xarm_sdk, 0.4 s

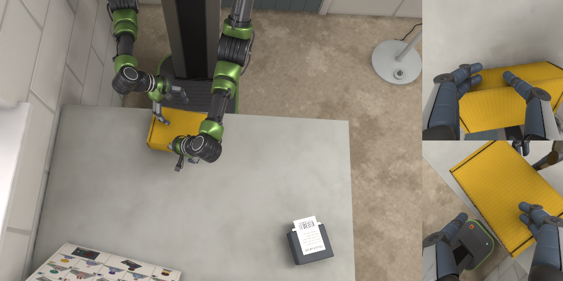R 428 -22 95, 35 45 -82, 77 -64 -2, 91, tips 0 -54 146, 12 53 147, -12 56 147. L 584 19 60, -6 -8 -99, -33 -94 10, 36, tips 0 27 145, 12 -26 147, -12 -26 146. Base. Camera 967 145 1435, -31 -2 -95, -5 100 -1
right.set_servo_cartesian([427.9, -22.1, 95.0, -178.3, -34.9, 49.0])
right.set_gripper_position(611)
right.move_thumb(0.0, -53.7, 145.7)
right.move_index(11.5, 52.6, 146.6)
right.move_middle(-11.5, 55.7, 146.6)
left.set_servo_cartesian([583.5, 19.4, 59.6, 174.5, 1.9, -19.3])
left.set_gripper_position(239)
left.move_thumb(0.0, 26.8, 145.2)
left.move_index(11.5, -25.9, 146.5)
left.move_middle(-11.5, -25.8, 146.4)
base.move(0.0, 0.0, 0.0)

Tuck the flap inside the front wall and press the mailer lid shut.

right.set_servo_cartesian([425.4, -21.6, 88.5, -176.2, -35.0, 47.8])
right.set_gripper_position(588)
right.move_thumb(0.0, -53.4, 146.0)
right.move_index(11.5, 52.8, 146.6)
right.move_middle(-11.5, 48.4, 147.0)
left.set_servo_cartesian([599.0, 76.1, 124.7, 174.9, -0.8, -17.5])
left.set_gripper_position(241)
left.move_thumb(0.0, 26.9, 145.1)
left.move_index(11.5, -26.0, 146.5)
left.move_middle(-11.5, -25.7, 146.3)
base.move(0.0, 0.1, 0.0)
